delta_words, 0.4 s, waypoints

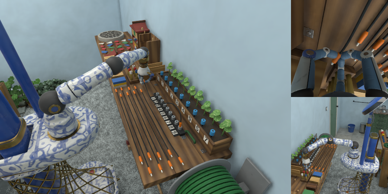R -36 718 1114, -2 100 6, -98 -1 -20, 7, tips 0 -14 130, 8 7 131, -5 8 130. Base. Camera 750, -2 61 79, 100 3 0

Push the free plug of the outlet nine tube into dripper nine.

R right 10 up 104 near 11 ccw 14 tipright 6 open 10t500522483i475483469m522482471 B500500500
